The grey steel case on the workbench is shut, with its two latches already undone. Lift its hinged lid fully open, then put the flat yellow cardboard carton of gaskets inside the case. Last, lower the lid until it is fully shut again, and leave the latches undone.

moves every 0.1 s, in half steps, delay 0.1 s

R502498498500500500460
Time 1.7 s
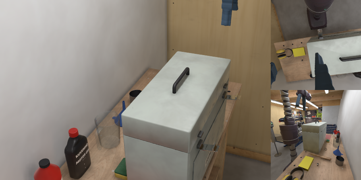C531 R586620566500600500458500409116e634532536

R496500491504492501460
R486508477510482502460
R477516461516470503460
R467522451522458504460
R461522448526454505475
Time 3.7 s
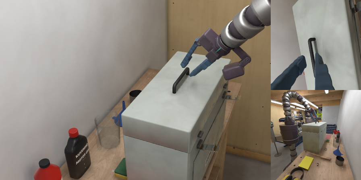C531 R546653529453576544570563465031e624553480

R504498503
hold
hold
hold
R504496501
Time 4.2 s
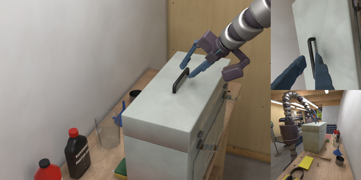C531 R546653529452576543570563465031e624553480

R506496501
R506496501
hold
hold
R500500502
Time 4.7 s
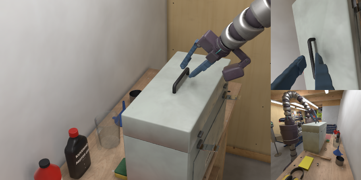C531 R546653529452576543569563465031e624552481

R493510515505500507500
R485520526508500514500
R479516524506500511500
R478508520503500507500
R483500513496500499500
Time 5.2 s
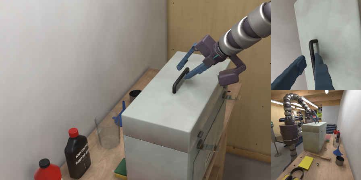C531 R542657534448571547565569468031e621560475

R484488509493498493500
R473478511490496486500
R460472515487494483500e465448605
R444464524483494482500e453458615
R431462529481494482500e445474616
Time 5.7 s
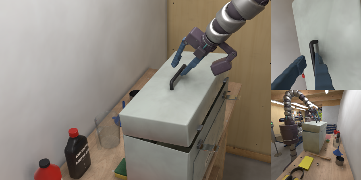C531 R538653536460583539575554462031e613550493

R427470531483492484500e440492600
R427480531485494491500e440508578
R431486531489496492500e439520562
R437490531489496492500e437524541
R443496530489498492500e432526524
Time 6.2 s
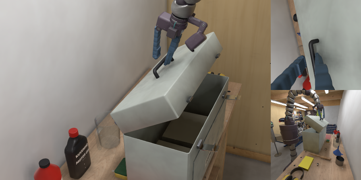C531 R521646544480596518586526456031e591550523

R443502530491496494500e431530517
R450502525491498492500
R455506522493498495500
R460510519494498497500
R464510517493498495500
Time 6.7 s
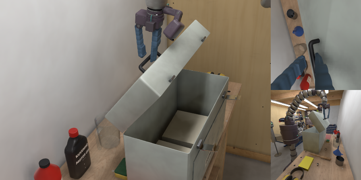C531 R510646550491599508589511455031e574558528

R469510514493500495500e447550522
R475510514495500495500e456546526
R488494510496498497500e471534523
R498466500499498504500e494502511
R502438498502500511500
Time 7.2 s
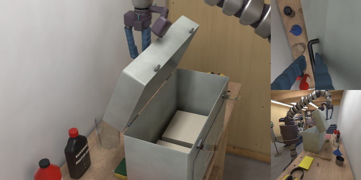C531 R503645553497600503589504455031e560571533

R500418500505500515500
R484420509509500518500
R457436522512500523500
R437460531513500527500
R432486534513500527500
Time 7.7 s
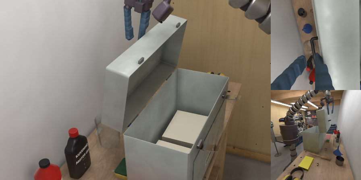C531 R495628557479597511587524456031e565563531

R441498529510500522500
R455504524509498518500
R466506520507498516500
R477506514506500511500
R479506514504500509500
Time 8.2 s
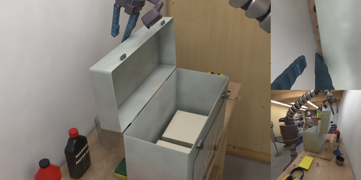C531 R481630564464592518582540459031e565565532

R479508512503500507500
R486494510
R502464500502500502500
R513438494
R520434492
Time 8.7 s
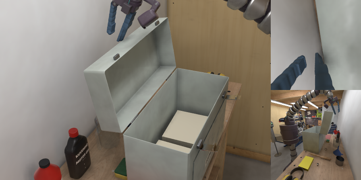C531 R478626565461590520581544460031e563566532

R518454493
hold
R502496498
R502500498500500500500
R502498498
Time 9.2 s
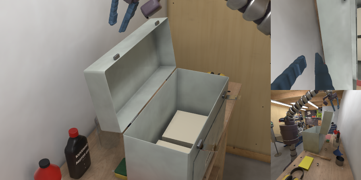C531 R481618564461590520581544460031e564564532

hold
hold
R533492500498500498540
R567484499497500495540
R596472496497500493540
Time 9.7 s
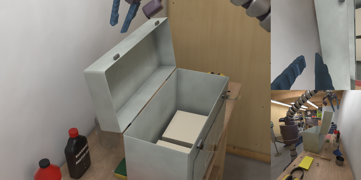C531 R485618564462590520581543460039e567561531

R609472495496500491540
R616476500496500489540
R623482505494500487529
R628494514492500486500
R628508525492502486500e579474532
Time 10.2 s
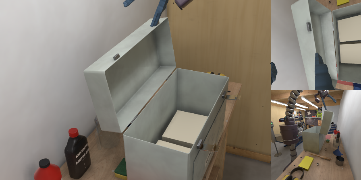C531 R519614564468593516584536459116e599539530

R621522536494502487500
R614538544495500485500
R608548553495500485500
R603552557494502487500
R605554559496502489500
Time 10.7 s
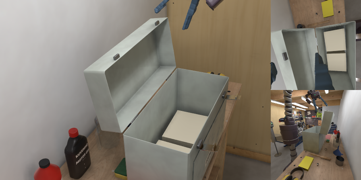C531 R550626576476596512587527458116e620538542

R603556557496500489500
R602558552496500489500
R597560555498502489500
R591566554496502489500
R586574551496500487500e519532549
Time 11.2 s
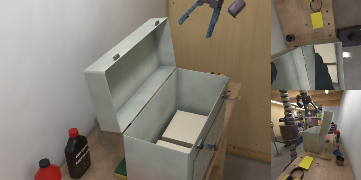C531 R574642590482598509588520457116e633543553

R578582552496500487500e507536550
R571590552496500487500
R562598551496500487500
R552602549496500487500
R540604544498500487500
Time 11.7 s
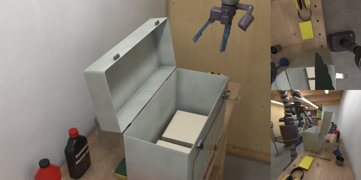C531 R593668605493600502590508457116e637556569

R529612540498500487500
R517612540498500487500
R509614540500500488500
R501616537500500488500
R494620531500498488500
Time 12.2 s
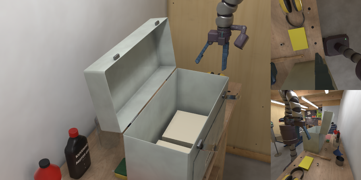C531 R599700617504600496590494457116e627578588

R489616535502498488500
R490612531502498488500
R490604531502498490500
R492602533502500490500
R492594531504500491500e441594523
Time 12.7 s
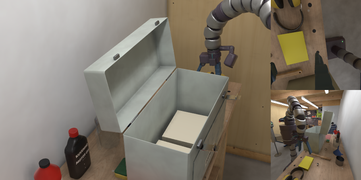C531 R597734627516598489589481458116e603614600

R494578521505498493500e457574520
R495558513503498494500e474560509
R495526505
R496504499
hold
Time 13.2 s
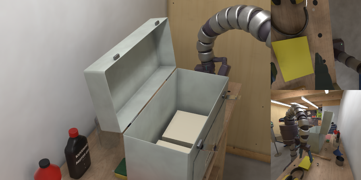C531 R596747631521597489588476459116e596628603

hold
hold
hold
R499496496
hold
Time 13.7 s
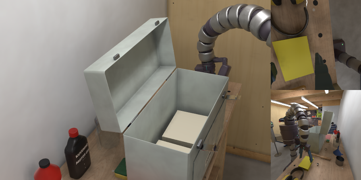C531 R596747630521597490588477459116e596627603

hold
hold
R494514501
R487530502
R489534502
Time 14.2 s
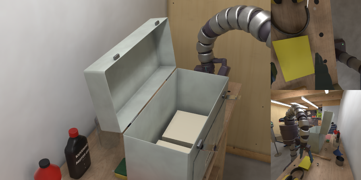C531 R595750631521597490588477459116e595628603

R494528501
R501526496
R503524496
R500512498
hold
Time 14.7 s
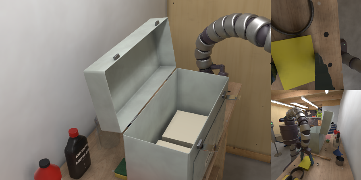C531 R594758631521597490588476459116e593638603

hold
hold
R500496498502500500460
R500496498502500500460
R500496498500500500460
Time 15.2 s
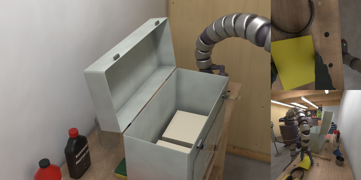C531 R593758631521597491588477459111e593637603

R502496498500500502490
R503492496500500502490
R501472496500500500490
R499446496500502500490
R498420491500508500500
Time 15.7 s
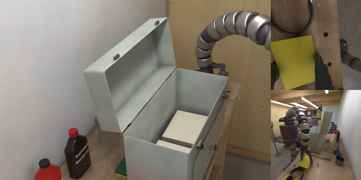C531 R593753631520598491588478458108e594632603

R494402489498516500500
R490390478496528497500
R485384471496536497500
R486382467496540499500
R483378470498542500500
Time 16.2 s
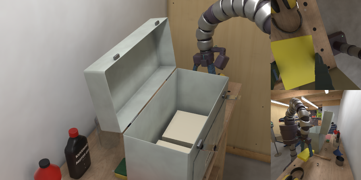C531 R590727626517598488577479439108e598612600

R486378469496542499500
R484378466496542499500
R484382466496542499500
R483382464496542497500
R478384457496542499500
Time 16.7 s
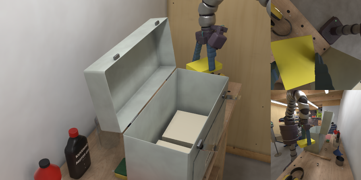C531 R585692617510598482544479413108e606583591

R474388446496544499500
R466396434496544499500
R460414421496542499500
R450432409496540501500
R446450398496538501500e502464449
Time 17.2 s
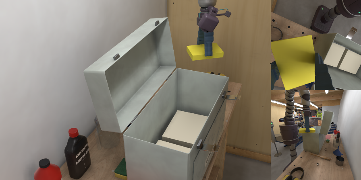C531 R575668598502598479506479402108e610564578

R443466393498534502500
R444486389498528502500
R444494391498526502500
R442502389496526501500
R442510391497526504500
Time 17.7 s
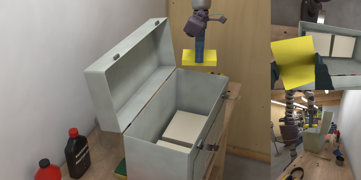C531 R559665569496598479479479405108e606558561

R445520394497524504500
R452540401498522502500
R459564417500520502500
R469590439499516504500
R483602464499512504500
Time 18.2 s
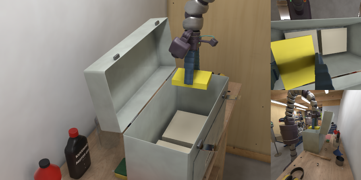C531 R547678547493598480462479410108e596561549

R495614483500508502500
R501614494502506502500
R502616498501506504500
R504616499
R504602499
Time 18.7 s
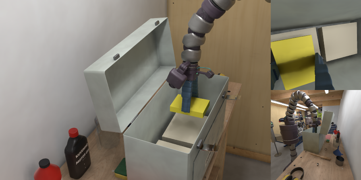C531 R545713544491597478457477413108e582586556

R503592496504502501500
R502572498
R504554499
R502534500502502502500
R502518500
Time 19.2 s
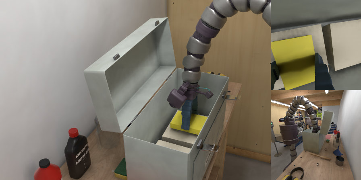C531 R545732544490597480457477413108e577600558

R502510500
R502508500
hold
hold
R500498498
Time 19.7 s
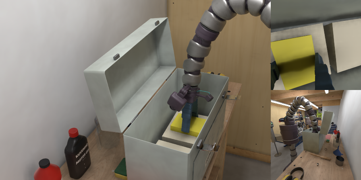C531 R546735544490597480456477413108e576604559

R500498498502500500510
hold
R502498498500500500500
R502498500
hold
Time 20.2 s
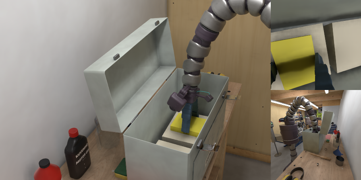C531 R546735544490597480456478413116e576604558

hold
hold
hold
hold
hold
